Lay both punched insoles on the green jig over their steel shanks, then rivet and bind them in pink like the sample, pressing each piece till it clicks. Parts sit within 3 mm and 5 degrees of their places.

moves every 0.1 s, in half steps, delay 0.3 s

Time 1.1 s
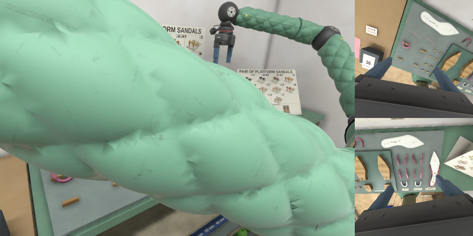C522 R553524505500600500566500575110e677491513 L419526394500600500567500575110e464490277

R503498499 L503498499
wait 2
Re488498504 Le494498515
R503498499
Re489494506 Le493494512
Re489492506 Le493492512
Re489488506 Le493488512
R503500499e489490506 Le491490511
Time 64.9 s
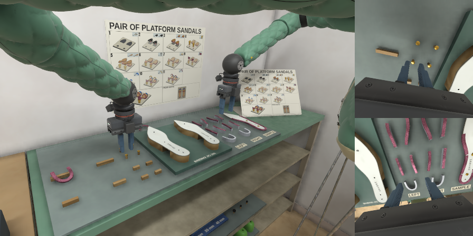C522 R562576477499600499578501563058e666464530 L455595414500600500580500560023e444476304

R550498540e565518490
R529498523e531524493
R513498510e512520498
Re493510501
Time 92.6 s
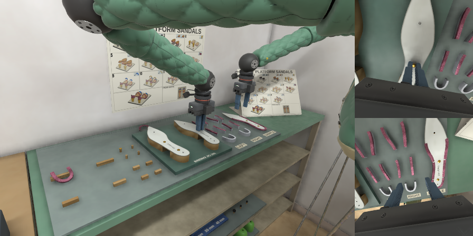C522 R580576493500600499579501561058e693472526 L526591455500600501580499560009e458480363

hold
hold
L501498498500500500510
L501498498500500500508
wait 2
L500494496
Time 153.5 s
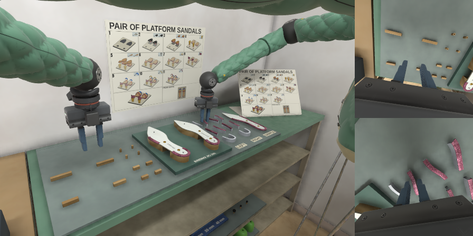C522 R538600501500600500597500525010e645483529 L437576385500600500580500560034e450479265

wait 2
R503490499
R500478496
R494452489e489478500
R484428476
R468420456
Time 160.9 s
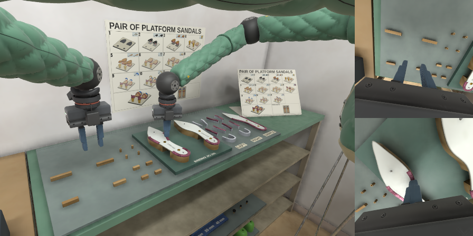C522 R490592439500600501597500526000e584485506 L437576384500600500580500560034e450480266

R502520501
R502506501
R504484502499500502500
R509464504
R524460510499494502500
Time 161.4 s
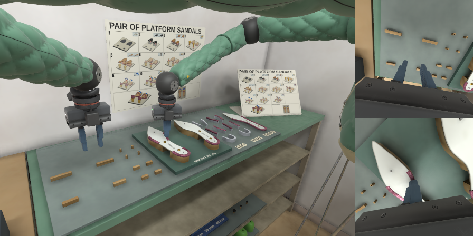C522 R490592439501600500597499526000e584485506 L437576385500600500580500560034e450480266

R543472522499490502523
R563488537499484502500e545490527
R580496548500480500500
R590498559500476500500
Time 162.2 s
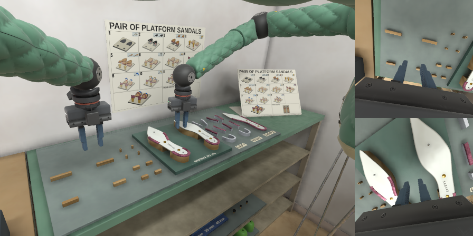C522 R510586452499600500590501543023e608478520 L437576385500600500580500560034e450478265

R593498558500476500500e591492527
R579506550500480500500e575498518 Le494496519
R562520539501484498500e549508512
R540536523501490498500e524522506
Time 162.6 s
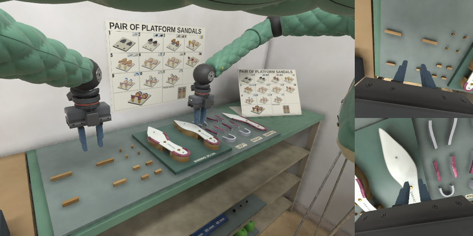C522 R531586465500600500580500560023e630475527 L437576384500600500580500560034e450479265

R519536512500494500500e502518501
R508532506e492520499
R504516502
hold
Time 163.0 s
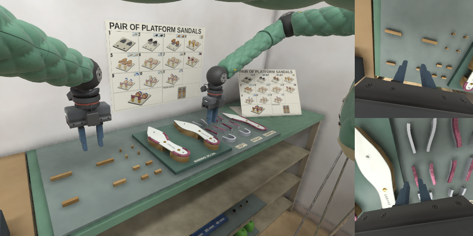C522 R542591472500600500573500568023e638477528 L437576385500600500580500560034e450479265

R504500500
hold
hold
hold
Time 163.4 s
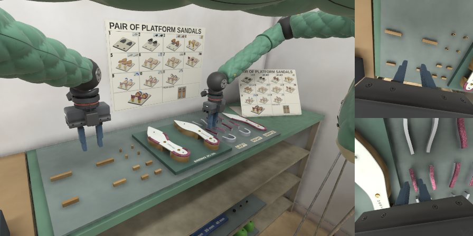C522 R542595472500600500573500569023e638478528 L437576385500600500580500560034e450479265

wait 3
R503500499
R503500497500502500500
R503506497
R503514499
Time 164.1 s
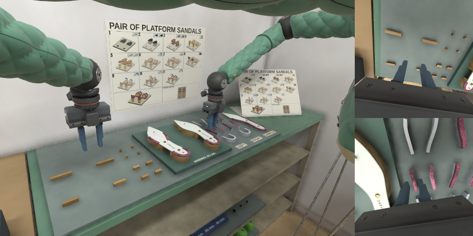C522 R542595472500600500573500569023e638478528 L437576385500600500580500560034e450479265

R502520501
R502518501
R502510501
R503504499
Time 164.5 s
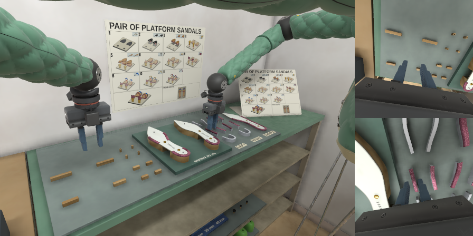C522 R542597472500600500573500568023e637480528 L437576385500600500580500560034e450479265

hold
hold
R502498501500500500484
hold
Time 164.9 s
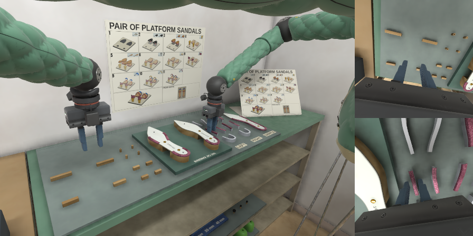C522 R542600472500600500573500568023e636482528 L437576385500600500580500560034e450479265

hold
hold
hold
R503498499500500500496
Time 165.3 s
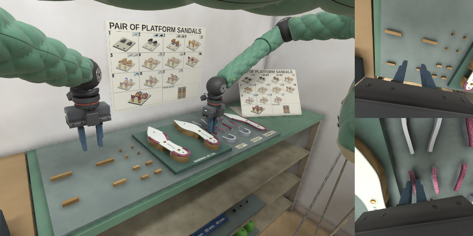C522 R542600472500600500573500568009e636482528 L437576385500600500580500560034e450479265

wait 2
R503488499
R502476496
R492452488499500502500
R481430479e479468498
R465422459e454464490 Le495498517
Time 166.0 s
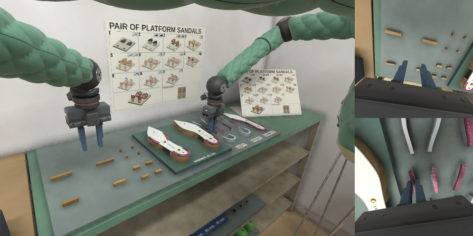C522 R542598472500600500573500568009e637480528 L437576385500600500580500560034e450479265

R450432443e429472483
R439458429e408492477 Le495512513
R428478423e396502470
R424494417
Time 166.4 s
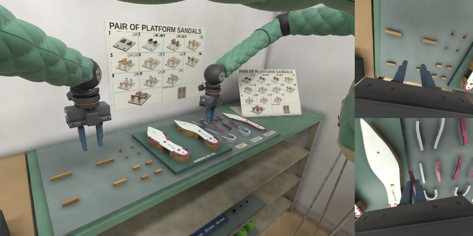C522 R534584463500600500573500568009e629473527 L437576384500600500580500560034e450478265

R425496415
R427498415
R427496415e394516447
R427496415
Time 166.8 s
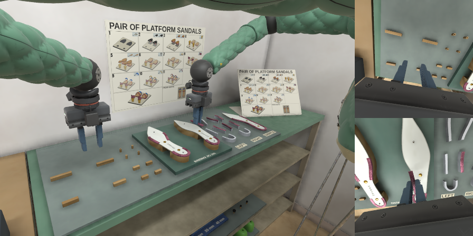C522 R518581446500600500573500568009e607474519 L437576385500600500580500560034e450479265

R427496415
R432502424
R444508438
R462520456
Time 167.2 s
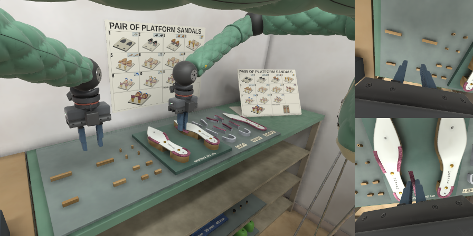C522 R501581428500600500573500568009e585476508 L437576385500600500580500560034e450479265

R478530474e463526469
R492532488e476524479
R498524495e483524484
R503514499e492520492
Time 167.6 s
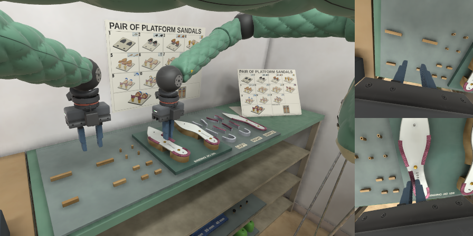C522 R491586417500600500573500568009e574481500 L437576385500600500580500560034e450479265

Re492514492
hold
R503498499
hold
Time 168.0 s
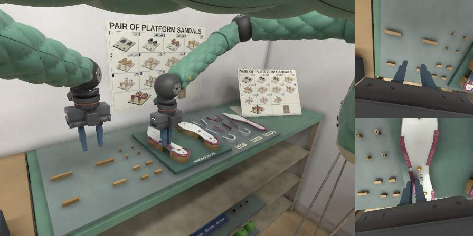C522 R491590417500600500573500568009e573483499 L437576385500600500580500560034e450479265

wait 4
R502498501500498500500
R500502500500496500500
R502508501
R502510501
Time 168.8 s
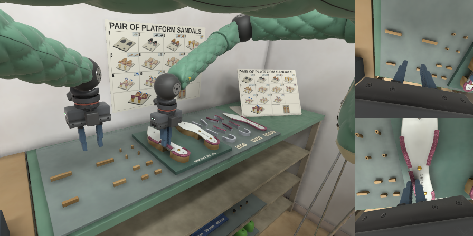C522 R491590417500600500573500568009e573483498 L437576385500600500580500560034e450479265

R504506502
hold
R504498502
hold
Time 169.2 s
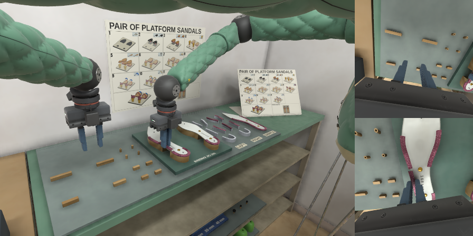C522 R490592417500600500572500569009e573484498 L437576385500600500580500560034e450479265

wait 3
R504498500500500500510
R504498500500500500507
hold
R502496501
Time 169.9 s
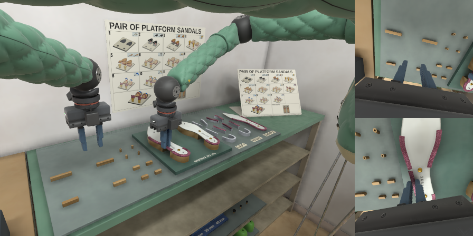C522 R490592417500600500572500569009e573484498 L437576385500600500580500560034e450479265

R502492501
R502488501
R503486499
hold
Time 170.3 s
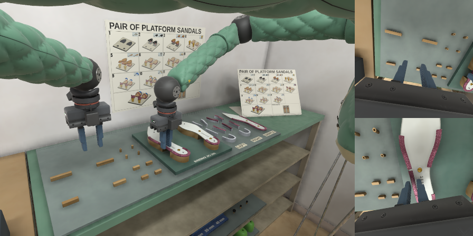C522 R491592417500600500572500569016e573484498 L437576385500600500580500560034e450479265

hold
R504498502500500500484
hold
hold
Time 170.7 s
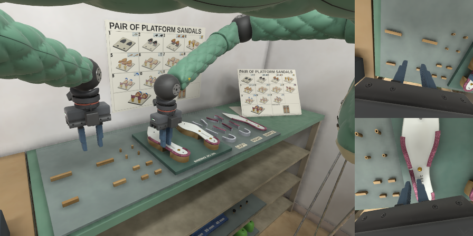C522 R490590417500600500572500569016e573483498 L437576385500600500580500560034e450479265

hold
hold
R503500499
R503504499
R503514499
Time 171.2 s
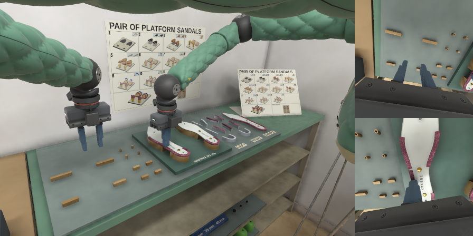C522 R491590417500600500572500569000e573483498 L437576385500600500580500560034e450479265

R503520499
R504522500
R504528500
hold
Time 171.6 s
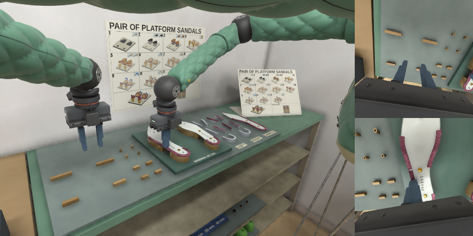C522 R490592417500600500572500569000e573484498 L437576385500600500580500560034e450479265

hold
hold
hold
hold
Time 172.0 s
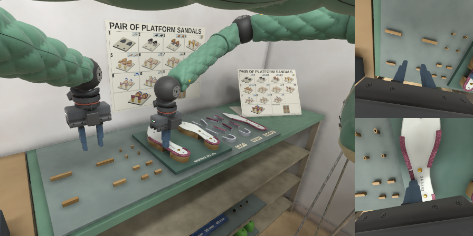C522 R490592417500600500572500569000e573485498 L437576384500600500580500560034e450479266

R504518500
R504506500
R506484502
R508462506
R520460515
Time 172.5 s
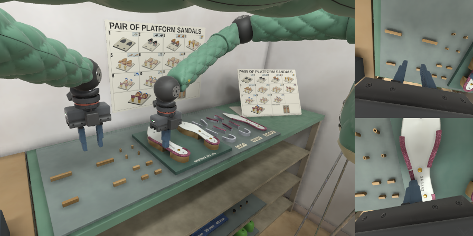C522 R490592417500600500572500569000e573485498 L437576385500600500580500560034e450479266

R536474528499500502523
R554488548
R566496564500498500500
R574500576e570494546
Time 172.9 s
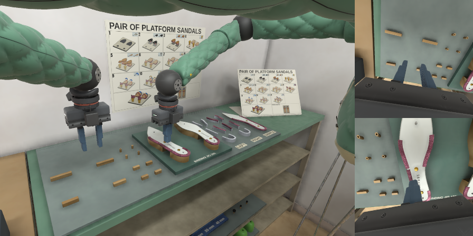C522 R494586421500600500572500569000e578481502 L437576385500600500580500560034e450479265

R580500583e581486551
R583496582500498500500
R583498582
R581496581500498500500
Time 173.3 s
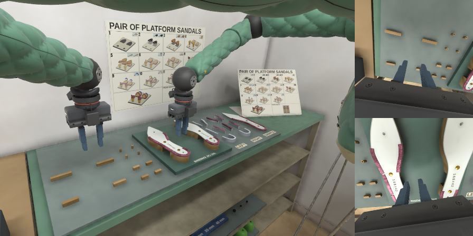C522 R509586436500600500571500570023e595477513 L437576385500600500580500560034e450479265

R583498582e595492537
R582498579501498498500
R581498581
R581502581500498500500
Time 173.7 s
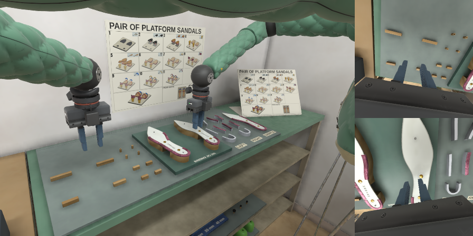C522 R527586454499600500570501571023e618475523 L437576384500600500580500560034e450479265

R575498579e594492518
R569506568
R558514554501498498500
R538528538
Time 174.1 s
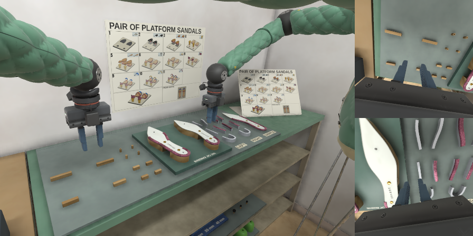C522 R544586472499600499569501572023e641473529 L437576385500600500580500560034e450478265

R524538521
R510534508
R504524502
R503510499
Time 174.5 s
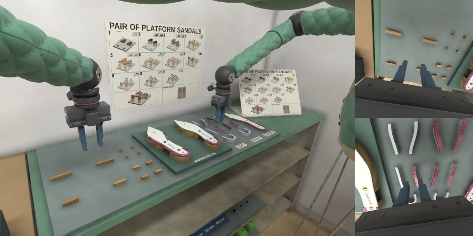C522 R553591480500600500569500573023e651475530 L437576384500600500580500560034e450478265

hold
hold
hold
hold
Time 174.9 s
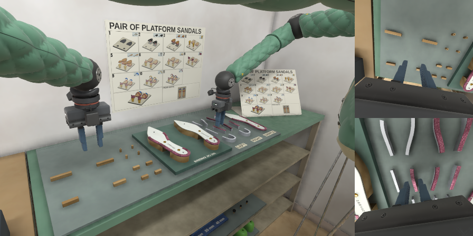C522 R553595480500600500569500573023e651477530 L437576385500600500580500560034e450478265

hold
hold
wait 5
R503498499
R501500498
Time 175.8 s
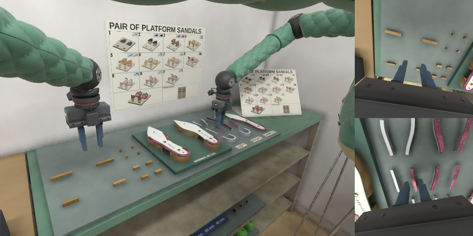C522 R553595480500600500569500573023e651477530 L437576385500600500580500560034e450478265

R501506498
R503514499
R504518500
R504518500
R503512499
R502504501
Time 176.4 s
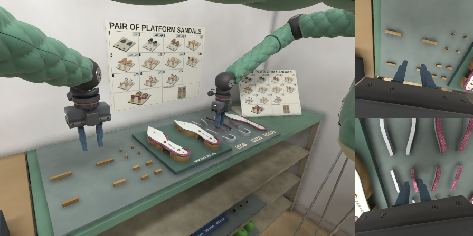C522 R553597480500600500569500573023e650479530 L437576385500600500580500560034e450478265

hold
R503498499500500500484
hold
hold
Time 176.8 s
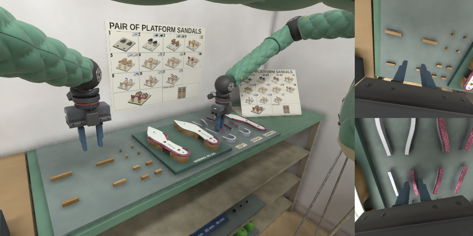C522 R553600480500600500569500573023e650480530 L437576385500600500580500560034e450478265

hold
hold
R502498501499500502496
hold
hold
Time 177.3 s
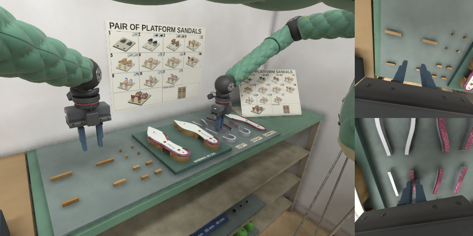C522 R553600480501600500569500573010e650480530 L437576385500600500580500560034e450478265

R503490499e487494499
R502478496
R492452488
R481428477
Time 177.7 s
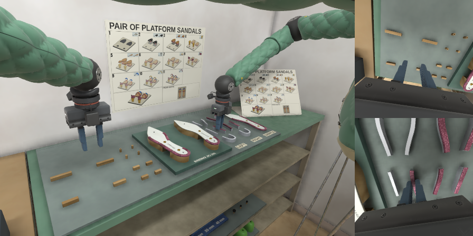C522 R553599480500600500569500573010e650479530 L437576385500600500580500560034e450479265

R465422459
R450430443e427474489
R437456428e400480485
R425478419
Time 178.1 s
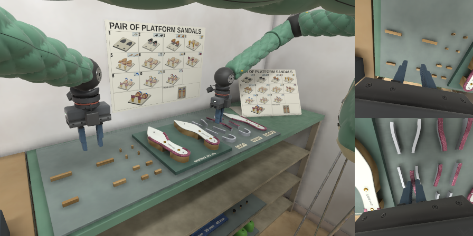C522 R548587475500600500569501573010e647473530 L437576385500600500580500560034e450479265

R424494417500500500500
R426498417
R425498415e382516460
R425496415e384514456 Le495508511
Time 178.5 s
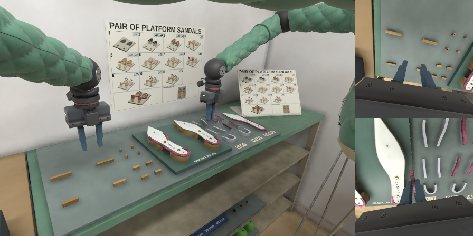C522 R533581459500600500569500572010e625471526 L437576385500600500580500560034e450479265

R425496415e390520452
R422494418e390514446
R432504424e403522447
R438504431
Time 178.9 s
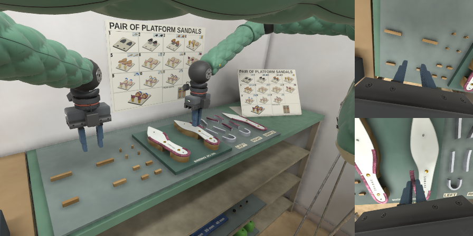C522 R515580440500600500569500573010e602473517 L437575385500600500580500560034e450479265

R454514449
R470524464
R486530481
R497530492
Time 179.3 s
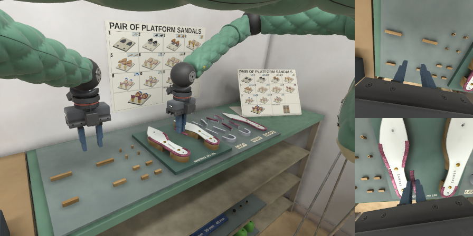C522 R501583426500600500569500573010e584477507 L437576385500600500580500560034e450479265

R501518498
R503508499
hold
hold
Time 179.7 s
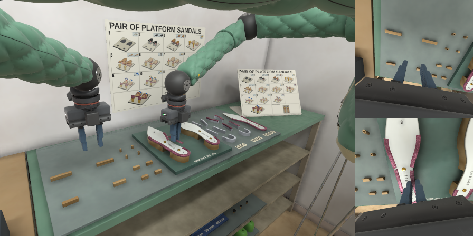C522 R499589423500600500569500573010e581481505 L437576385500600500580500560034e450479265

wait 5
R504498502
R506502502500502500500
R506508502
R504512502
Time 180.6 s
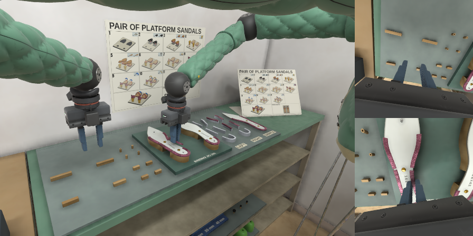C522 R499589423500600500569500573010e581481505 L437576385500600500580500560034e450479265

R503508499
R503504499
R503500499
hold
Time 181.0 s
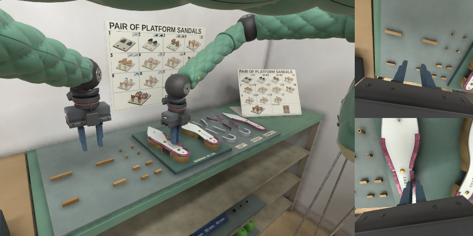C522 R499592424500600500569500572010e581483505 L437576385500600500580500560034e450479265

hold
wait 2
R503498499500500500510
R503498499500500500507
hold
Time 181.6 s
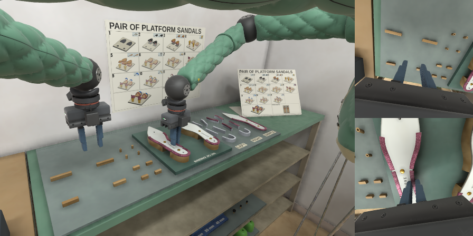C522 R499592423500600500569500572010e581483504 L437576385500600500580500560034e450479265

hold
R502492501
R502486501
R504486500
hold
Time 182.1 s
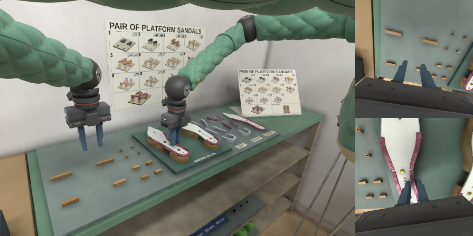C522 R499592423500600500569500572017e581483504 L437576385500600500580500560034e450479265

hold
R502496501502500501483
hold
R503498499500500500500
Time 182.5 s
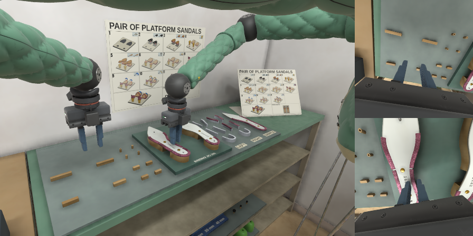C522 R499590423500600500569500572017e581482505 L437576385500600500580500560034e450479265

hold
hold
R502500501
R502504501
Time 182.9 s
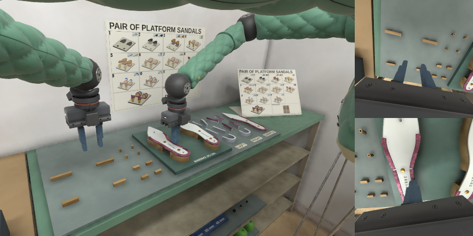C522 R499590423500600500569500572000e581482504 L437576385500600500580500560034e450479265

R503512499
R504520500
R504522500
R504528502
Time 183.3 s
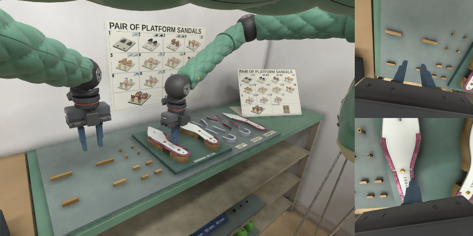C522 R499592423500600500569500572000e581483504 L437576385500600500580500560034e450479265

hold
hold
hold
hold
